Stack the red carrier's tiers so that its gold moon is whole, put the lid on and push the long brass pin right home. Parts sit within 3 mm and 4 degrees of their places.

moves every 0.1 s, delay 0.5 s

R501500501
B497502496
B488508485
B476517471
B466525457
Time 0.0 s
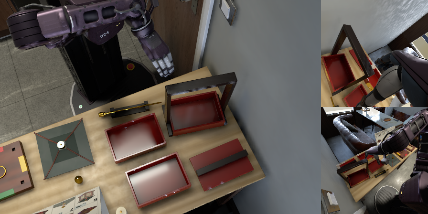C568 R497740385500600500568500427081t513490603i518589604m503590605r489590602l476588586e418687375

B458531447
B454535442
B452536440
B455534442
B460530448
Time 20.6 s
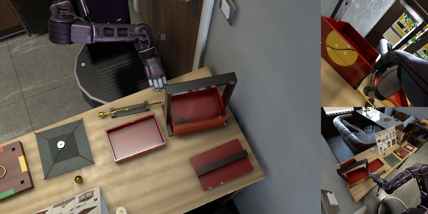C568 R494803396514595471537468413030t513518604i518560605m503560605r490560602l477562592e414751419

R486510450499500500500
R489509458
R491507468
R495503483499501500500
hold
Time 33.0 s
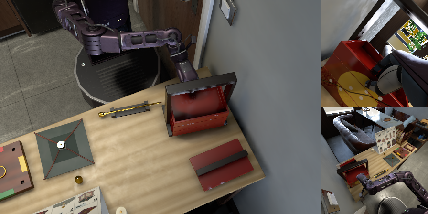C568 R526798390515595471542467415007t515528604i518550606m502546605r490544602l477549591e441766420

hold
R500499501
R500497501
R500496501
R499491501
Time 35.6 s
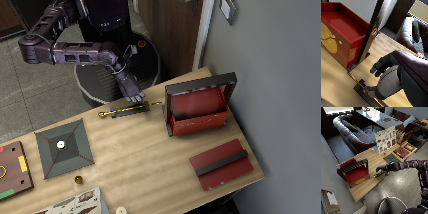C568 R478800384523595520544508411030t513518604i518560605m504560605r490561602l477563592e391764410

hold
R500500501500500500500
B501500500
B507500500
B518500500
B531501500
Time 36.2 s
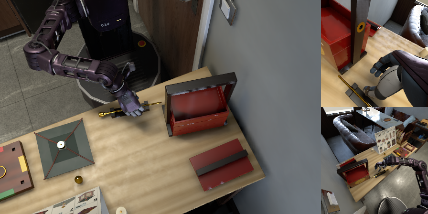C568 R478803376524593529544516412030t513518604i518560605m504560605r490561602l477563592e393769407

B543502500
B552502500
B558502500
B561502501
R501500500 B561502501
B559501500
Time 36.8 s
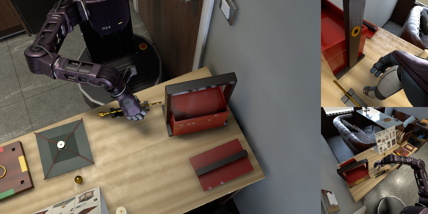C568 R480802370524593529544516412030t513518604i518560605m504560605r490561602l477563592e396770400

B554501500
B546501500
B536501500
B524501500
B512501500
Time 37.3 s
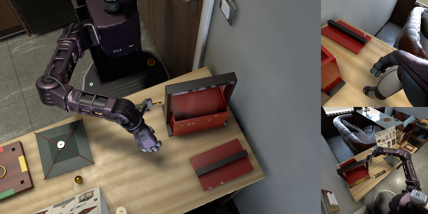C568 R494803341524592529545516412030t513518604i518560605m504560605r490561602l477563592e410770371

hold
hold
hold
hold
hold
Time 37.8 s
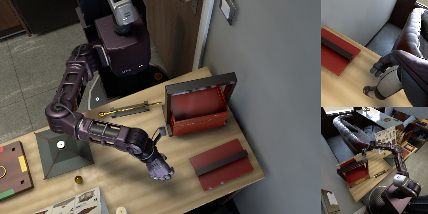C568 R503803319524592530545517412030t513518604i518560605m504560605r490561602l477563592e419769351

hold
hold
R514502503t500495500i500505500m500505500r500505500l500505500
R530505505
R546508508
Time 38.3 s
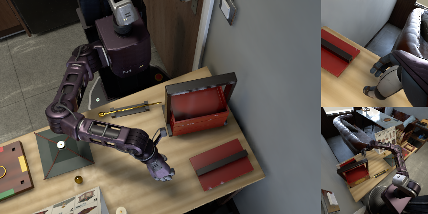C568 R504803319524593529545516412030t513518604i518560605m504560605r490561602l477563592e419769350

R554509510r500502500
R559510510e555503506
R560511510e558505510
R559511510e559508514
R556510510
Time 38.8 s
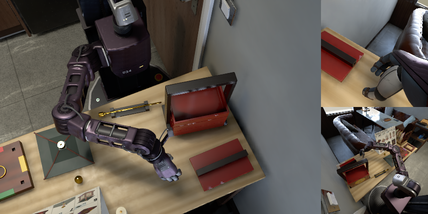C568 R511804320524592530545517412038t513514604i518564605m503565605r490565602l477567592e424770349

R548508509
R536506507e541516517
R519503504e523513509
R507501502e507505504
Re501501500
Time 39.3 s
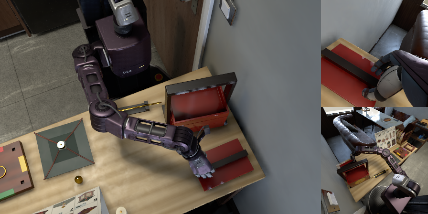C568 R540809324524592530545517412039t513513604i518565605m503565605r490566602l477567592e452772352

hold
hold
hold
R499508500t500505500i500495500m500495500r500495500l500495500
R499516500499501500500
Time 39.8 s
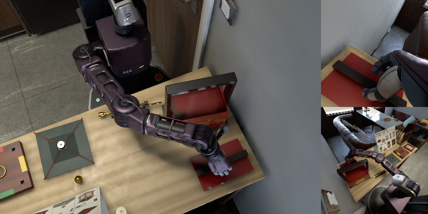C568 R553812326524593529545517412039t513513604i518565605m503565605r490566602l477567592e469778359

R499519500t500505500i500495500m500495500r500495500l500495500e497512493
R500517500t500504500i500495500m500495500r500495500l500495500e497512495
R500512501t500504500i500495500m500495500r500495500l500495500e499510496
R500507501t500504500i500495500m500495500r500495500l500495500e499505498
R500503501t500504500i500495500m500495500r500495500l500495500
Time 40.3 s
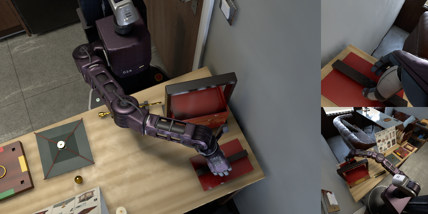C568 R553814326524593529545516412035t513515604i518563605m504563605r490564602l477565592e469779358

Rt500504500i500495500m500495500r500495500l500495500
Rt499500500i500499500m500499500r500494500l500494500
Rt501515496i499493498m500497499
Rt503530488i499486495m500494497r500496499
Rt505539480i499481492m500491496r501494498
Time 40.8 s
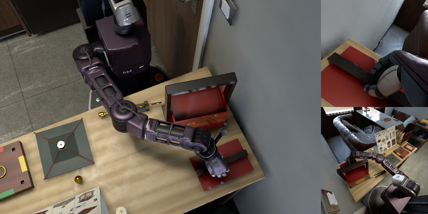C568 R552820325524593528544516411022t513521605i518556605m504556605r490556602l477558592e467783356

Rm500491496
Rt504537480i499479491m501489495l500498500
hold
Rt505537481
Rt504537481m500490496
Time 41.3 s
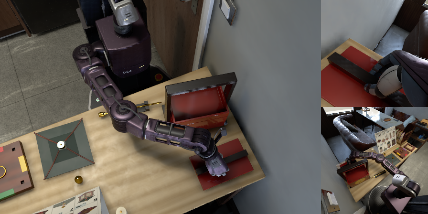C568 R552821326524593528544516412017t513523604i518553605m503553605r489552603l477551592e467783356

Rt503538480
Rt502538480i494479491
Rt501539479l501499500
Rt501538480i496479491
Rt505537480
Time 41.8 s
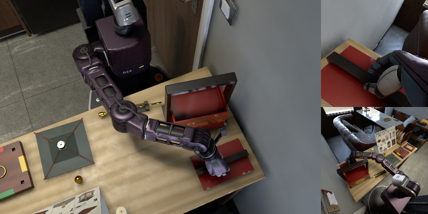C568 R552821325524593528544516411016t515523605i523552605m505552605r490552603l477550592e467783356

hold
Rt504538480
Rt501538480i495479490
Ri494478490
Rt500538480
hold
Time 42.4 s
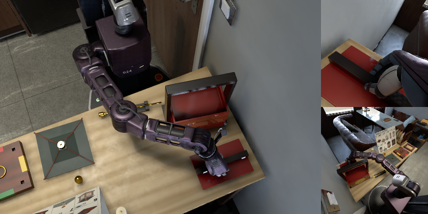C568 R552821325524593528544515411016t514523604i520552605m504552605r490552603l478550592e467783356

R499497501
R494488500
R486479499500501500500
R468479496500502500500
R451484494500504500500
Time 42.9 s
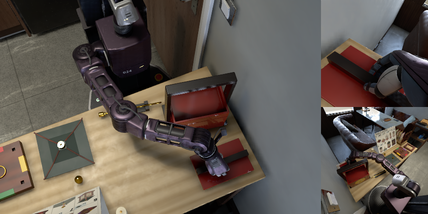C568 R553821326524593528544515411016t515523605i521552605m504552605r490552603l478550592e467783356

R442488492500504500500e440487481
R441489492500504500500e441489486
R441489493500504500500e442491491
R441489493500504501500e444494495
R441490493500504501500e446496499
